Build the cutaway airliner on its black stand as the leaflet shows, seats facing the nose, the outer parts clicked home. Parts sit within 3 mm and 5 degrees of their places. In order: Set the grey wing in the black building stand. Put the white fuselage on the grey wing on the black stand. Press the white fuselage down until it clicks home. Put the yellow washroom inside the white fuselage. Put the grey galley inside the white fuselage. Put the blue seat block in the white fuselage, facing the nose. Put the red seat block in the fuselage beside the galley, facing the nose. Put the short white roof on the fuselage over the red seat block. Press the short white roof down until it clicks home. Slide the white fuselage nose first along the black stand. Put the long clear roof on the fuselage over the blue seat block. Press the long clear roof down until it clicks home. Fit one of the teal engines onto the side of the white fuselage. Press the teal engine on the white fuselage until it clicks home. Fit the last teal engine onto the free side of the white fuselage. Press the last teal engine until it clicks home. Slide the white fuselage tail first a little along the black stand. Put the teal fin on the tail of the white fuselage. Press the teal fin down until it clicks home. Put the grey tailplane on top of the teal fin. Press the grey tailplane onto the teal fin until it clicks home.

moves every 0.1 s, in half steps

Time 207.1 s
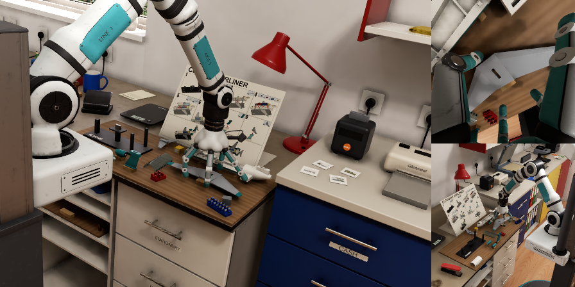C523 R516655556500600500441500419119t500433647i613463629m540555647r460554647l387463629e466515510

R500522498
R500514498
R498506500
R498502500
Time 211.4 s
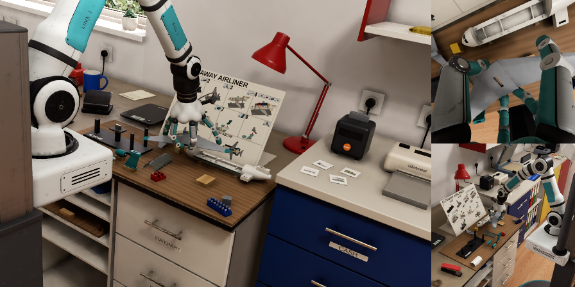C523 R497635569514597519477522405055t500449646i589471645m514524644r486524644l411471645e446500502

R427494548513452482500
R420496553507448485500m504466484r496467484
R417498557500444490500
R415498558495442491500
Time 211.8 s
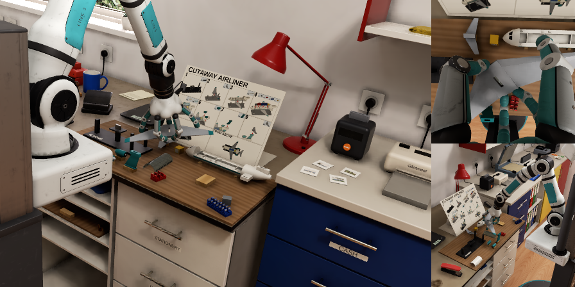C523 R480634582516594530518527405055t500449646i589471645m514524644r486524644l411471645e439499503

R414500560493442491500
R419500557489446494500
R428500551482450501500
R435502546475456504500
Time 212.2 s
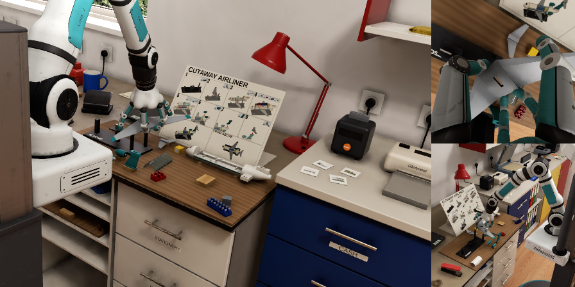C523 R462635594508596525556517419055t500449646i589471645m514524644r486524644l411471645e435502510

R440504544472462507500
R439506546472464507500
R435510550475464506500
R435514548481466505500
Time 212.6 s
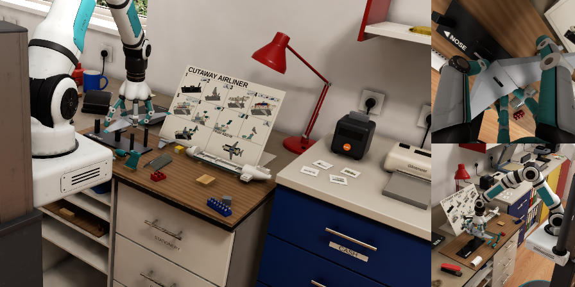C523 R448637605500600506577504436055t500449646i589471645m514524644r486524644l411471645e433510524

R443516539489474504500
R459518527497484504500
R477520514
R491514505502498500500
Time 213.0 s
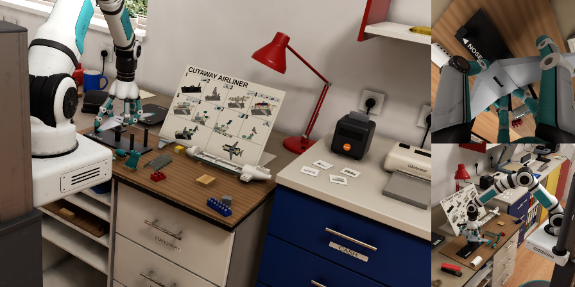C523 R438642612497600500585502447055t500449646i589471645m514524644r486524644l411471645e430516531

R498504500
hold
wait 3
R502498498t500555468r496467485
hold
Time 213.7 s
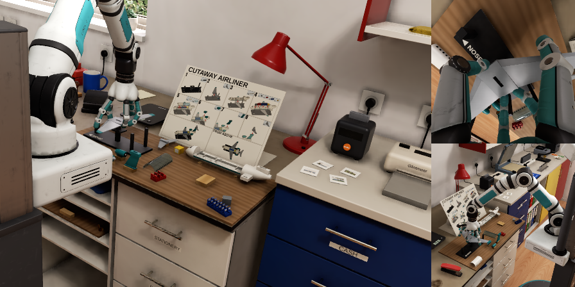C523 R438643612498600501585503447055t500449646i589471645m514524644r486524644l411471645e430516532

hold
hold
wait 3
R501498492
R500500490
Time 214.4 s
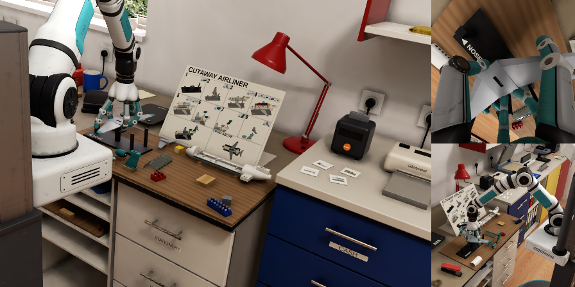C523 R438643611498600501585503447055t500449646i589471645m514524644r486524644l411471645e430516532

R499506492m505467485
R501510496
R500514498
R500516498
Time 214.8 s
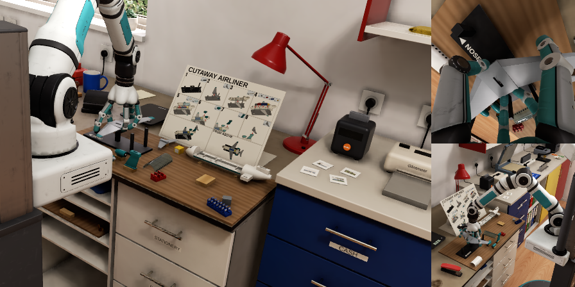C523 R438646611497600501585503447055t500449646i589471645m514524644r486524644l411471645e430517532

R501516496
R500512498
R500506498
hold
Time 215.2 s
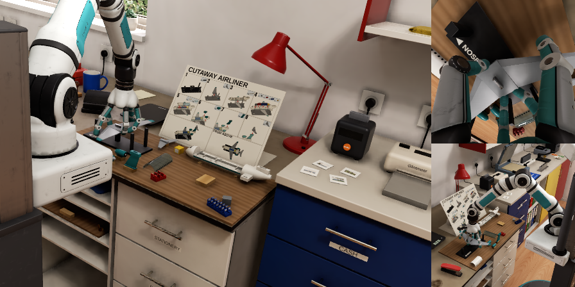C523 R438648611497600501585503447055t500449646i589471645m514524644r486524644l411471645e430519534

hold
Rt500532489m500482493r500482493
Rt500501500m500499500r500499500
Rt500499500m501500500r499500500
Rt500499500m501500500r499500500
Rt500500499m502500500r498500500
Rt500500499m502500500r498500500
Rt500497500i502500499m505504500r495504500l498500499
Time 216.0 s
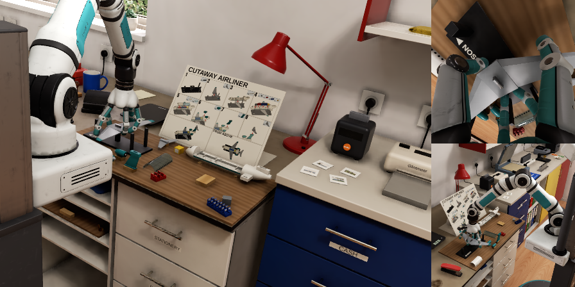C523 R438648611497600501585503447060t500446646i589471645m515526644r485526644l411471645e430519534

Rt500493501i511496494m511511501r489511501l489496494
Rt500492501i516495491m513514502r487514502l484495491
Rt500497501m511512502r489512502
Rt500501500i512496491l488496491
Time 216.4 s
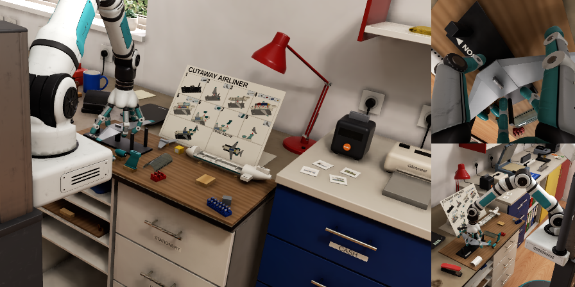C523 R438648611498600501585503447087t500438647i603467637m527538646r473538646l397467637e430519534

Rt500503500i509497492l491497492
Rt500503500m502502500
Rt500503500i505499496r499501500l495499496
Rt500503500
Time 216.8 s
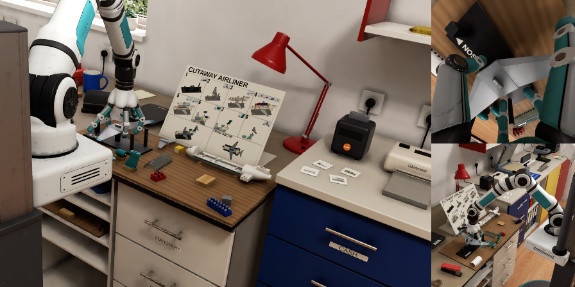C523 R438648611498600501585503447090t500442647i612464630m530541646r471541647l388464630e430519534

Rt500503500i501500499l499500499
Rt500503500
Rt500503500
Rt500503500i503499497l497499497
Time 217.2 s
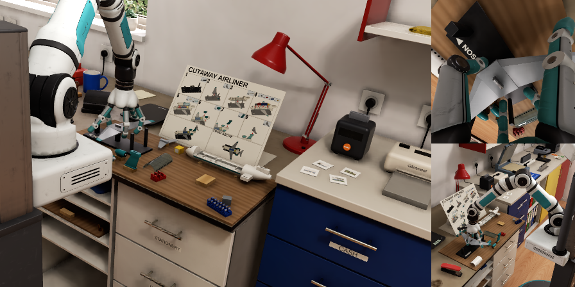C523 R438648611498600501585503447089t500445647i610465632m530542646r470541647l390465632e430519534

Rt500503500i504498496l496498496
R500494498i504498496l496498496
R501488496
R501478496t500502500
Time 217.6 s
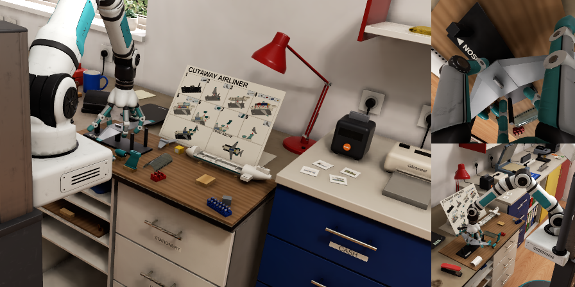C523 R438647611498600501585503447088t500447647i611464631m530542646r470541647l389464631e430518533

R500470498
R507462497502498500500t500503499
R515452495502492500500
R535452488507482497500
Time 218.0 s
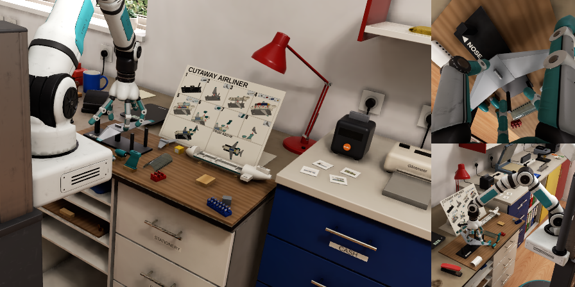C523 R440640610497600502586503450086t500449646i611464631m530542646r470541647l389464631e430514529

R558460482513472494500t500499500
R569472477520468491500
R569484477525468486500
R565494479525468482500
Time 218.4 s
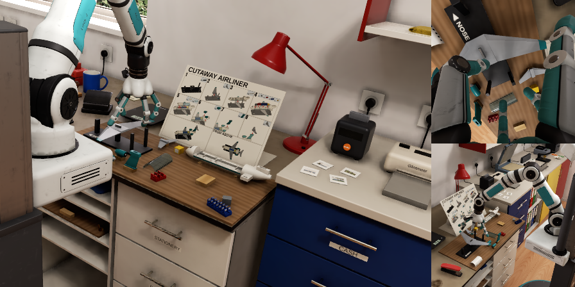C523 R454634607503599516596502471086t500449646i611464631m530542646r470541647l389464631e434507520

R560498480526468480500
R565500479520466479500
R575502476512460476500
R588506475502454474500
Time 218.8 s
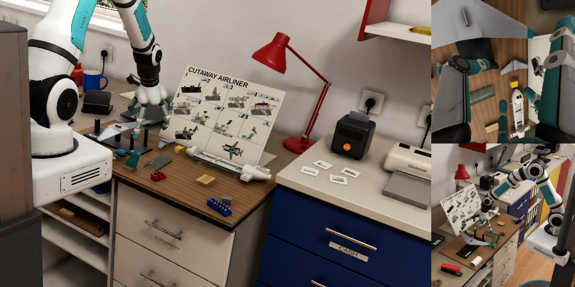C523 R469634603511594532599489497086t500449646i611464631m530542646r470541647l389464631e437504514

R592508473494450475500
R594510474490448476500
R594510474488446476500
R587508477483450483500
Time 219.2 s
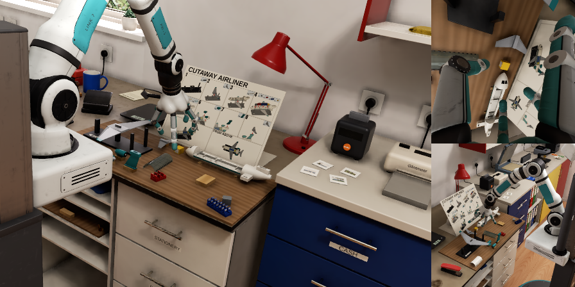C523 R489636598516594532589473536086t500449646i611464631m530542646r470541647l389464631e445506514

R579508479475458492500
R570508484472464499500
R564508485471468505500
R564508485472468509500
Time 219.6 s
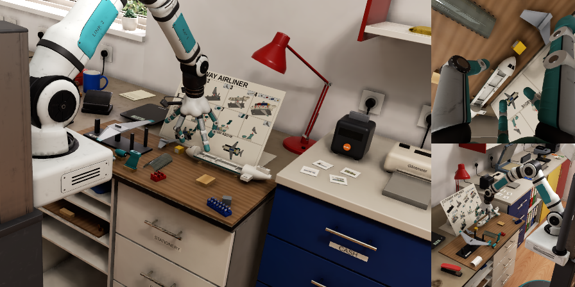C523 R505639594510598516574482565086t500449646i611464631m530542646r470541647l389464631e454513518

R570508482474468512500
R574510480478470510500
R570512482486472508500
R558512484493480503500
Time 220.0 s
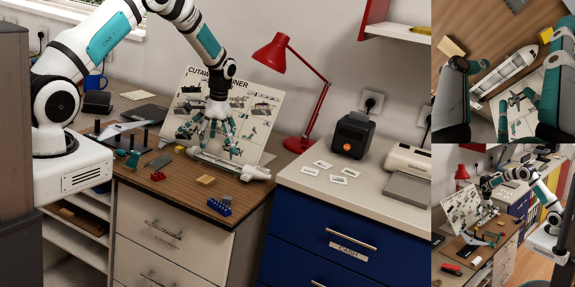C523 R520641590500600501557499582086t500448646i611464631m530542646r470541647l389464631e465523523

R543512487498490500500
R526508492
R509504495
hold
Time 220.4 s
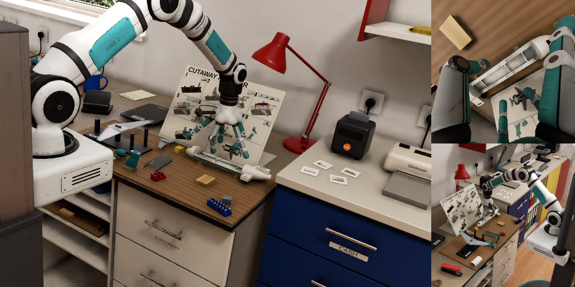C523 R526644588500600500553500585086t500448646i611464631m530542646r470541647l389464631e469527523

R500498498500500500500
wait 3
R498498498
hold
hold
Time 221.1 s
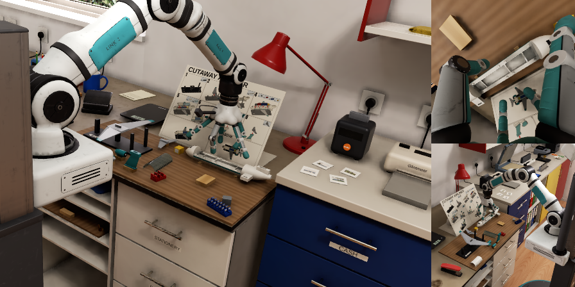C523 R526644588500600500553500585086t500448646i611464631m530542646r470541647l389464631e469527523

R498522502t500501500m499499500r501499500
R497546504t500505500m497496500r503496500
R498552502
R500540498t500504500m497496500r503496500
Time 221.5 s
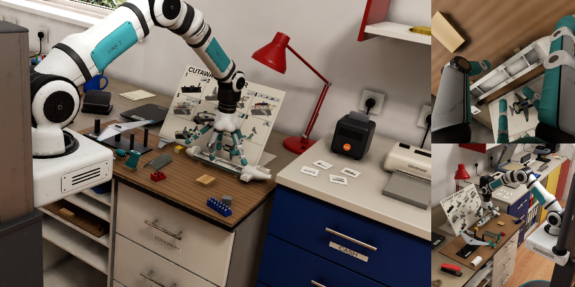C523 R526651589500600500553500585080t500452646i611464631m528539646r472539647l389464631e471531526

R501530496t500504500m497496500r502497500
R498522498t500512498i500500499m494491498r506491498l500500499
R498512498t500501500i502500498m500499500r501499500l498500498
R500506498t500503500i502500498m498498500r502497500l498500498
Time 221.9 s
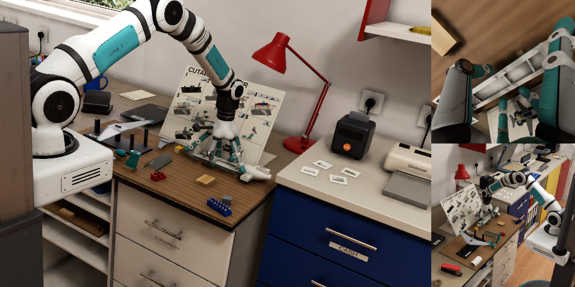C523 R526657589500600500553500585065t500460645i609464632m524533646r476533646l391464632e472534527

R500502498t500496501i502499498m502502501r498503501l498499498
hold
Rl500500499
Ri504499496l496499496
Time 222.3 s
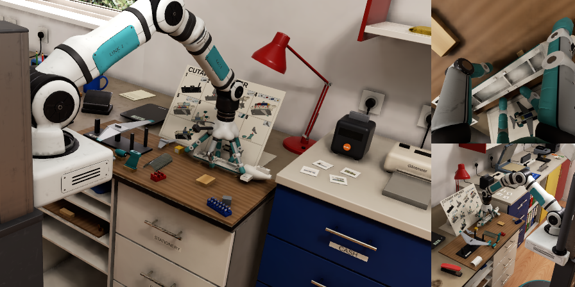C523 R526657589500600500553500585071t500457646i609464633m526535647r474535647l392465633e472534527

Rt500501500m499499500r501498500l496499496
Rt500505500m497496500r503495500
Rt500508500i503499497m495493500r505493500l496499496
Rt500510500m493491500r507491500
Rt500511500m493491500r507491500
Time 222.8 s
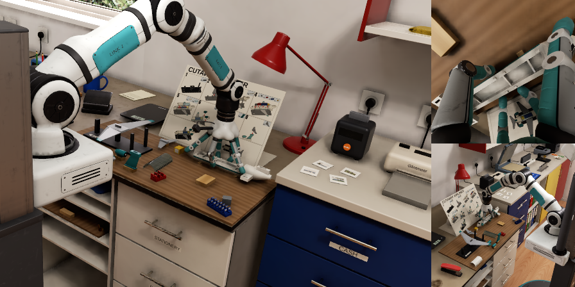C523 R526657589500600500553500585056t500464646i610464632m521529647r478529647l391465633e472534527

Rt500511500m493491500r507491500
Rt500512495i502499498m494491496r506491496l497499498
Rt500529482i499500500m485478485r515478485l500500499
Rt500542466i497501503m478468472r522467472l503501502
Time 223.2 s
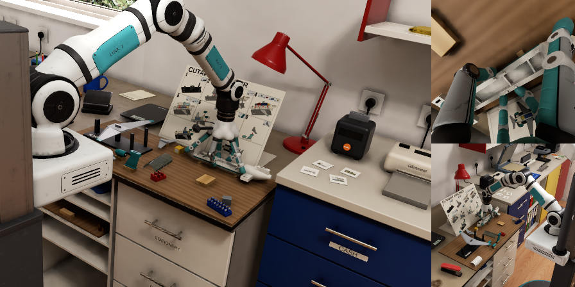C523 R526657589500600500553500585046t500468646i609464633m517525647r483525647l390464632e472534527

Rt500542467i495502504m478468473l506502505
Rt500543467i495502504m481467475r520466474l506502505
R500492498i495502504m485466477r516465476l506502505
R500486498t500541469i494502504m487465477l506502504
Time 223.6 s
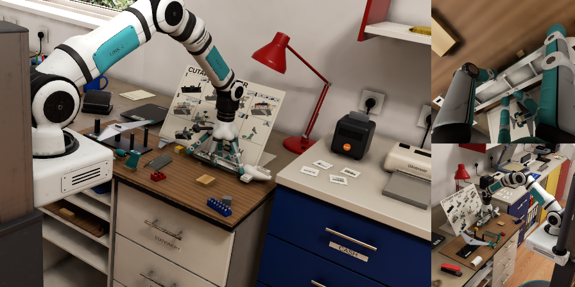C523 R526657589500600500553500585041t500470645i603467638m512525644r488525644l396466637e472534527

R500480498i496501503r514464476l506502504
R498474498500500498500m488464477l506502504
R500466498t500542468i497502502r514464476l507502504
R500458498i498501501m489464478r513464476
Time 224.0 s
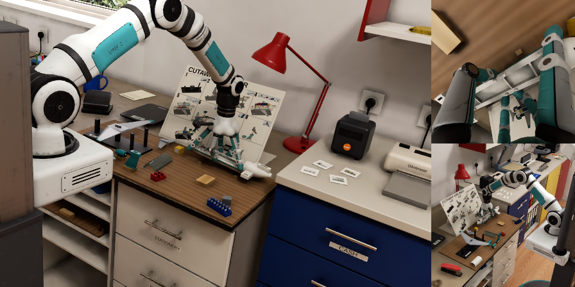C523 R526652589500600500553500585041t500470645i601466639m512525644r487525645l403468641e471531526

R500462498l505502503
R500470498t500542468i496502502m490464478r512464476l505502503
R500482498i494503504m491464478
hold
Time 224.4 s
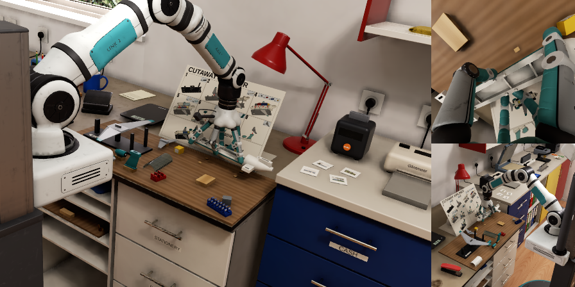C523 R526647589500600500553500585041t500470645i599467640m512525644r487525645l407469643e469528524

Ri494503504m492464478r511463476
hold
R496494499i495503503m493463479r510463477
R486482502
R473470505500500498500m495463479
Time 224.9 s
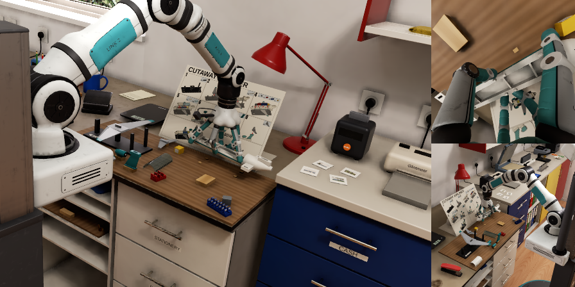C523 R525645589500600500553500585041t500469645i597467641m512525644r486524645l407468643e469527524

R451466512503500494500i495503503r510463477
R430470516510500490500
R417476520519498485500m496463479r509463477l502502501
R413480520525498482500
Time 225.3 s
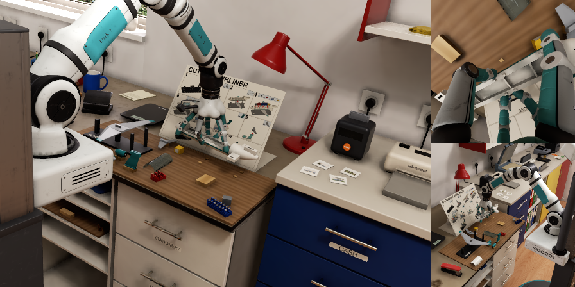C523 R511640593507599508552489584041t500469645i596467641m512525644r486524645l407468643e459517521

R414482518529498483500i495503503m498463480r508463477
R416484518531498487500t500543467l503503502
R411486521525498494500
R406486524516498499500i494503503m499462480r507463478
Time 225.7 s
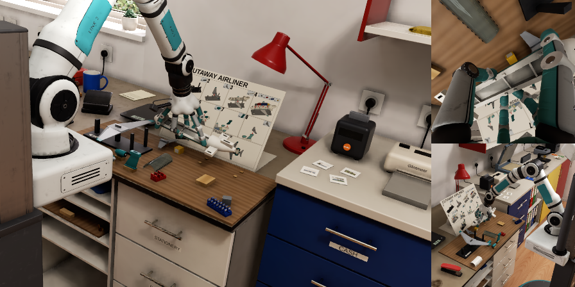C523 R492637599516594529549466580041t500469645i596467641m512524644r486524645l407468643e447508515

R402486528508498503500
R402488528503498507500m500462480r506463478
R402488526501498508500
R402488526497498508500i495504503m501463481r505463478
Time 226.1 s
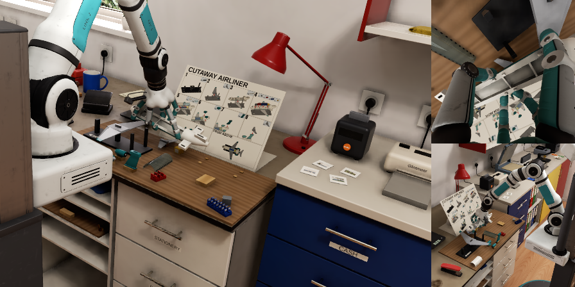C523 R470635606512594533550465579041t500468645i595466641m513524644r485523645l407468643e438505516

R410490527482498509500
R418492526470500509500
R427492524466500506500
R429492522465500504500
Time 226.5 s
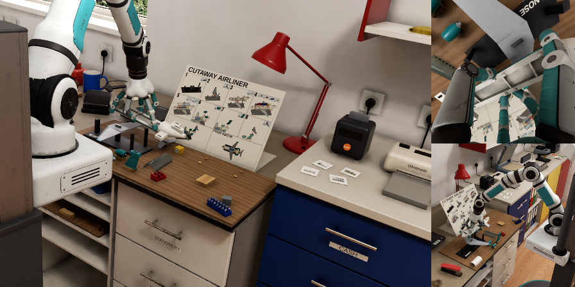C523 R452634611507599516551483584041t500468645i595467641m513524644r485523645l407468643e432509523

R423496523465500504500m502463482r504463478
R419502524469500503500
R425506522480500501500
R440510516490500498500
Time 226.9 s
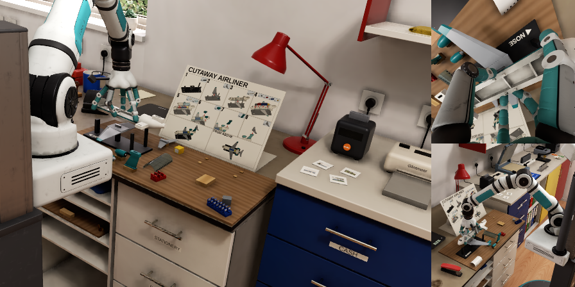C523 R435635616505600494551503586041t500468645i595467641m513524644r485523645l407468643e426518534

R462512508
R479514502
R494508501
hold
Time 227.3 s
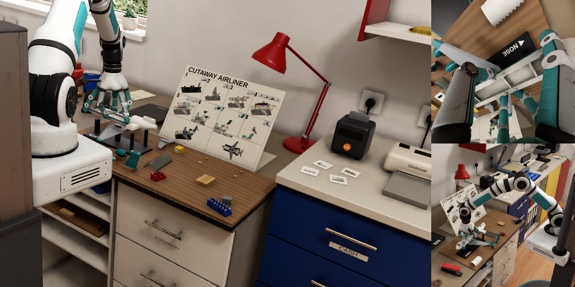C523 R429638618505600492551504586041t500468645i595467641m513524644r485523645l407468643e423521536

hold
hold
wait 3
R500498498
R498500498500498500500
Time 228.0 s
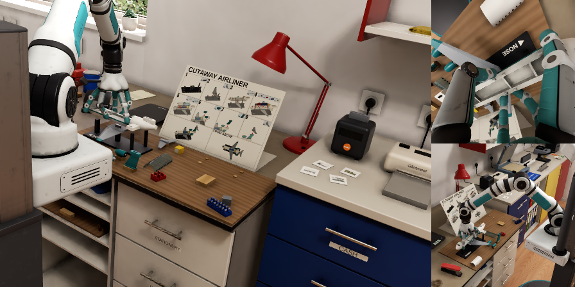C523 R429639618505600492551504586041t500468645i595467641m513524644r485523645l407468643e423521536

R499506496
R501510496
R500510498
R500508498
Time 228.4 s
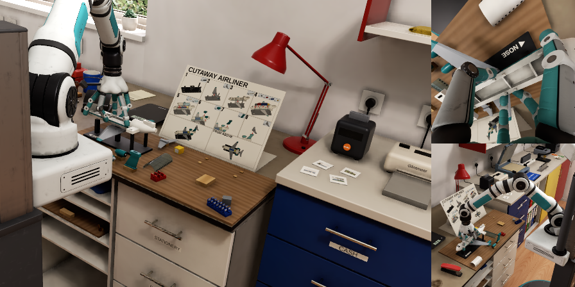C523 R429641618505600492551504586041t500468645i595467641m513524644r485523645l407468643e424522537

R500504498
R501504496
hold
hold
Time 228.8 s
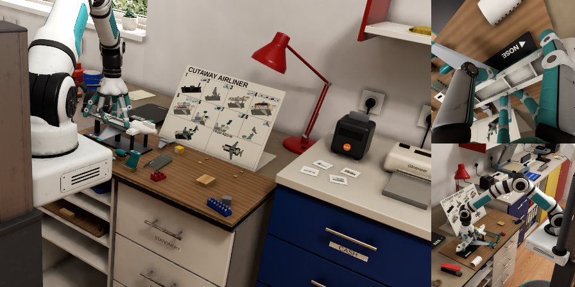C523 R429643618505600492551504586041t500468645i595467641m513524644r485523645l407468643e423523538

hold
R500498498t500526487i498502502m500480493r506479490l501501501
Rt500499500i500500501m500499500r500499500l500501500
Ri499500500m501500500r499500500l501500500
Ri500501500m501500500r499500500l500501500
Rt500500499i501501499m502500500l500501500
Ri499501500r499500500
Rt500496500i500501500m504503500r496503500l499500500
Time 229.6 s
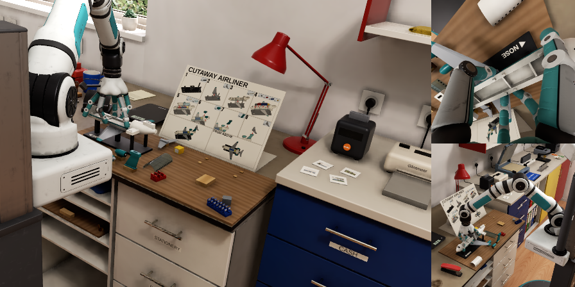C523 R429643618505600492551504586047t500465645i596466641m513526645r485526646l407468643e423523538

Rt500493501i506500497m509507501r492507500l492499495
Rt500492501i513499492m511508501r490508500l489498493
Rt500496501i513499491m507505501r494505500l485497489
R500494498t500500501i510498493m503501501r498502501l488498492
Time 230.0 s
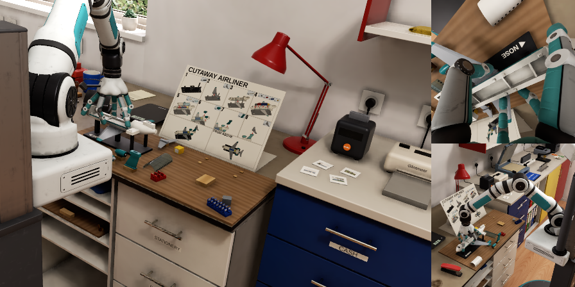C523 R429643618505600492551504586066t500458646i605465635m523533646r476533646l398466637e423523538

R500488498i506498495l487497489
R501482496506502503500i504499497l494498495
R501478496515504509500t500501500
R503480496514504511500
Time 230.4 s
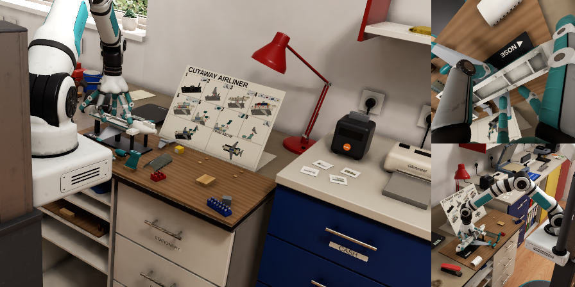C523 R429640618502600497552501586065t500460647i612464630m523532647r476533647l387463628e424519535

Ri501500499
hold
hold
R499498496502500500500
